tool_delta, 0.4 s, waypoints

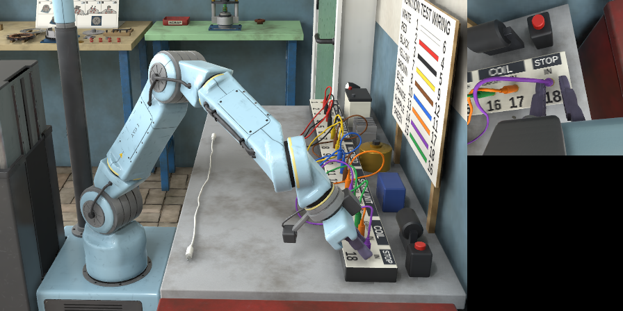R 213 546 930, 65 76 -4, -5 -1 -100, 21. Base. Camera 597, 0 38 93, 100 1 0

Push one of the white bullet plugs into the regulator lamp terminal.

R496497492500500500500
